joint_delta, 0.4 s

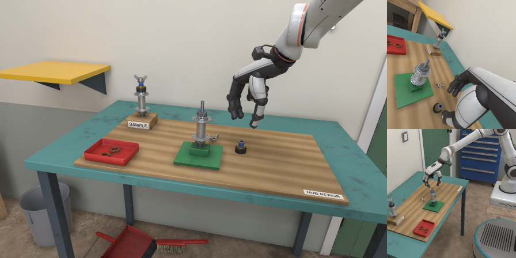R joints -19 18 104 22 29 -50, 640 273 132, 1 0 -100, 78 63 1, 53, tips 21 29 176, 34 103 178, 9 104 178, -14 57 94, -31 56 85. Torso joints 445. Base. Camera -74 291 401, 90 17 -41, 20 -98 4

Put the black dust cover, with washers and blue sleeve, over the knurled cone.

R511548519638450362499t500500500i500500500l501500499 B500500500
